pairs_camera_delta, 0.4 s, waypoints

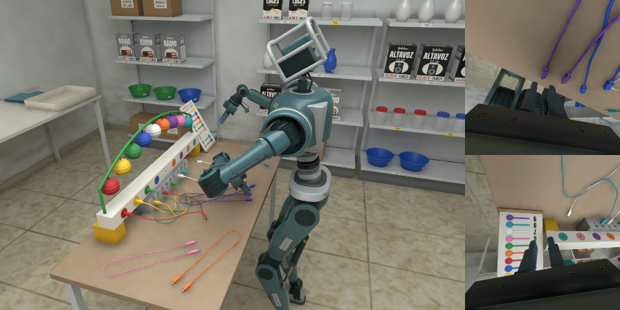R -61 -198 1875, -56 75 35, 7 46 -89, 22. L 72 169 1499, 57 70 43, -11 -45 88, 22. Base. Camera 890, -1 -89 -46

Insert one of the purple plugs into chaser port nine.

R: position x=+0 y=+0 z=+0 | L: position x=+1 y=+28 z=+15 rotation rx=+0.1 ry=+0.8 rz=+0.9 grip=-22
